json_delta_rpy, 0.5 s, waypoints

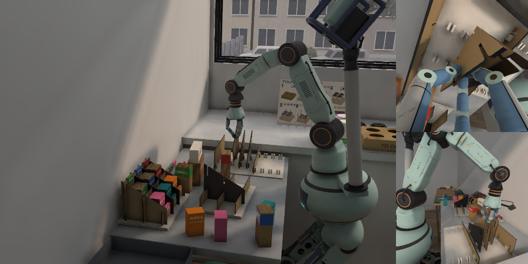R 349 -253 144, -6 1 -100, -98 18 6, 0, tips 0 -9 146, 4 5 145, -6 5 145. Base. Camera 451 1712 750, 4 -96 -29, -100 -5 1

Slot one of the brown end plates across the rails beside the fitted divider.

{"arm": {"position": {"x": 12.0, "y": 67.0, "z": 107.4}, "rotation": {"roll": 0.3, "pitch": -0.7, "yaw": 12.9}, "grip": 0.16, "thumb": {"thumb_x": 0.0, "thumb_y": 23.1, "thumb_z": -14.9}, "index": {"index_x": -24.4, "index_y": -16.5, "index_z": -22.1}, "middle": {"middle_x": 23.8, "middle_y": -15.3, "middle_z": -20.5}}}
